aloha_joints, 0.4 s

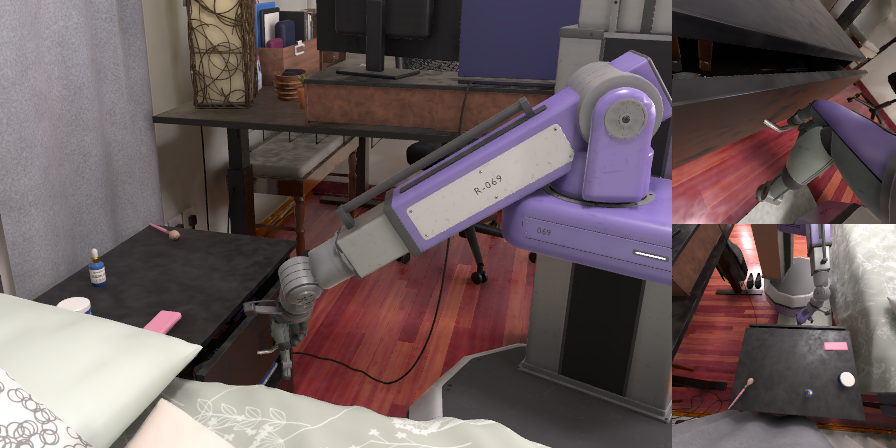R joints 60 56 78 -41 -49 95, 243 -491 44, 8 3 -100, -62 -78 -8, 65, tips 15 -10 122, 16 104 118, 6 37 87, -9 31 79, -18 33 71. Torso joints 324. Camera 1079 285 754, -74 -57 -36, -61 79 0
[1.042, 0.985, 0.078, -0.707, -0.859, 1.661, 0.70, 0.015, -0.010, 0.122, 0.016, 0.104, 0.118, 0.006, 0.037, 0.087, -0.009, 0.031, 0.079, -0.018, 0.033, 0.071, 0.324]

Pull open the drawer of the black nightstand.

[1.029, 0.950, 0.052, -0.726, -0.840, 1.702, 0.70, 0.015, -0.010, 0.122, 0.015, 0.102, 0.119, 0.006, 0.037, 0.087, -0.009, 0.031, 0.078, -0.018, 0.033, 0.071, 0.324]
